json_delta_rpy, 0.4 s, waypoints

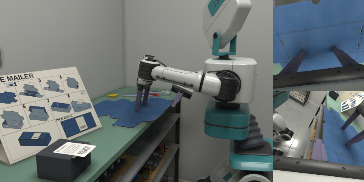R 338 -163 861, 21 82 -53, 93 0 37, 0. L 496 -56 877, 18 0 -98, 0 100 0, 108. Base. Camera 20 1237 1249, 35 -91 -20, -93 -36 -1

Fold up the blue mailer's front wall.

{"right": {"position": {"x": 22.6, "y": 0.4, "z": 45.6}, "rotation": {"roll": 0.2, "pitch": 0.2, "yaw": -0.4}}, "left": {"position": {"x": -2.7, "y": -1.8, "z": -8.7}, "rotation": {"roll": 0.0, "pitch": 0.9, "yaw": 0.2}}}
